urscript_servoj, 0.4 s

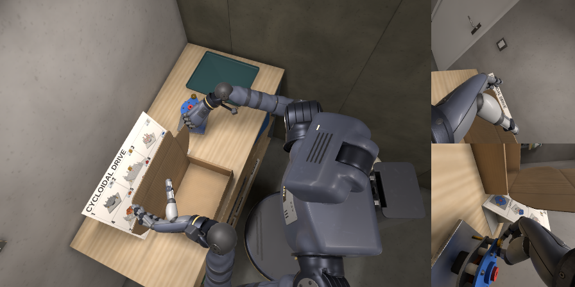R joints -12 33 24 114 65 -59 -92, 490 -408 104, 69 -29 -66, 40 92 0, 8, tips 16 31 124, 16 64 125, 7 44 69, -10 40 61, -21 40 55. L joints 46 11 -35 140 8 -96 132, 491 7 448, 54 -84 -5, -80 -53 27, 96, tips 15 12 123, 21 -106 124, 4 -106 125, -13 -107 122, -28 -104 102. Torso joints 742. Base. Camera 232 179 1198, 11 -39 -91, -99 -3 -11
servoj([-0.2129, 0.5673, 0.4136, 1.9878, 1.1273, -1.0241, -1.6117]) # right
rq_move(234) # right
set_thumb([0.016, 0.031, 0.124]) # right
set_index([0.016, 0.064, 0.125]) # right
set_middle([0.007, 0.044, 0.069]) # right
set_ring([-0.010, 0.040, 0.061]) # right
set_little([-0.021, 0.040, 0.055]) # right
servoj([0.8100, 0.1967, -0.6071, 2.4373, 0.1398, -1.6767, 2.3097]) # left
rq_move(0) # left
set_thumb([0.015, 0.012, 0.123]) # left
set_index([0.021, -0.106, 0.124]) # left
set_middle([0.004, -0.106, 0.125]) # left
set_ring([-0.013, -0.107, 0.122]) # left
set_little([-0.028, -0.104, 0.102]) # left
set_torso([0.742])
set_base([0.000, 0.000, 0.0000])

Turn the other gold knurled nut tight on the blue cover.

servoj([-0.2154, 0.5421, 0.4089, 2.0164, 1.0510, -1.0143, -1.5453]) # right
rq_move(255) # right
set_thumb([0.020, 0.066, 0.107]) # right
set_index([0.022, 0.027, 0.106]) # right
set_middle([0.007, 0.044, 0.064]) # right
set_ring([-0.010, 0.042, 0.057]) # right
set_little([-0.021, 0.040, 0.052]) # right
servoj([0.8096, 0.1976, -0.6058, 2.4387, 0.1409, -1.6770, 2.3096]) # left
set_base([0.000, 0.000, 0.0002])
